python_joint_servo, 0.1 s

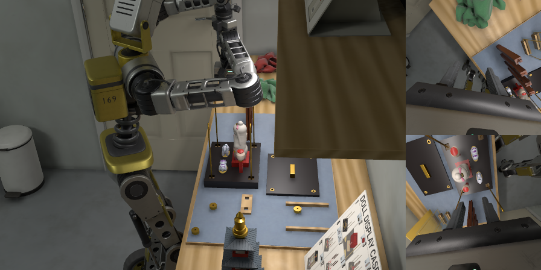R joints 100 34 -84 118 -78 94 19, 353 -85 290, 1 3 -100, -91 41 0, 38. L joints 99 57 -84 93 96 -103 -125, 461 310 304, 0 0 -100, 31 -95 0, 57. Torso joints 463. Base. Camera -165 -1656 1186, 21 82 -54, 96 -28 -6
right.servo_j([1.748, 0.598, -1.473, 2.052, -1.360, 1.646, 0.325])
right.gripper.move(0.038)
left.servo_j([1.730, 1.000, -1.473, 1.630, 1.669, -1.797, -2.182])
left.gripper.move(0.057)
torso.move(0.463)
base.move(0.000, 0.000, 0.000)

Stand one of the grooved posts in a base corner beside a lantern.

right.servo_j([1.744, 0.455, -1.477, 1.852, -1.387, 1.641, 0.267])
left.servo_j([1.729, 1.000, -1.473, 1.630, 1.670, -1.797, -2.183])
